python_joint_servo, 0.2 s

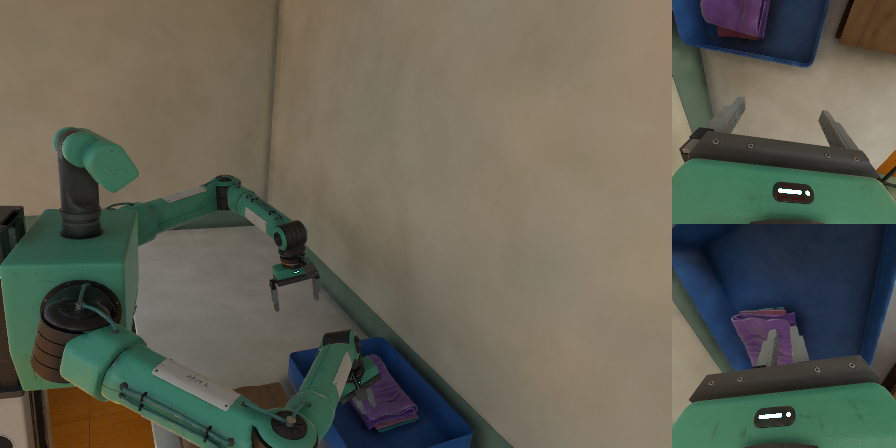R joints 76 38 -88 98 -124 68 147, 689 -154 93, 45 7 -89, -88 -13 -46, 19. L joints 100 40 -97 111 87 -85 -12, 570 157 219, 17 2 -99, -98 -13 -17, 110. Torso joints 633. Base. Camera 248 -1048 889, 31 90 -32, 95 -29 11
right.servo_j([1.335, 0.658, -1.540, 1.702, -2.168, 1.195, 2.569])
right.gripper.move(0.019)
left.servo_j([1.740, 0.698, -1.688, 1.930, 1.520, -1.483, -0.209])
left.gripper.move(0.110)
torso.move(0.633)
base.move(0.000, 0.000, 0.000)

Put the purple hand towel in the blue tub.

right.servo_j([1.358, 0.652, -1.530, 1.696, -2.106, 1.243, 2.543])
base.move(0.000, 0.000, -0.001)
